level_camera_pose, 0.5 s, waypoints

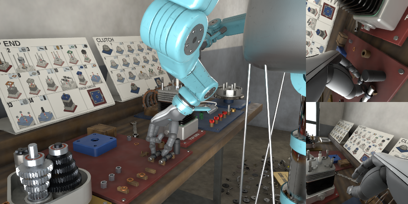R 133 129 1097, -14 86 -49, -98 -19 -5, 21, tips 15 29 125, 21 65 125, 4 65 125. L 13 324 755, -20 92 -34, 79 -5 -62, 10, tips 15 -29 124, 15 -65 125, 6 -43 74. Base. Camera 340, 0 23 97, 100 1 0
R533532524486586451402481495021t500500500i500500500m500500500 L503581439480592466579495438010t500500500i500500500m500500500 B500500500

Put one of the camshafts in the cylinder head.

R533532524486586452402481495021t501501500 L503581439480592466579495438003t500494500i501507499
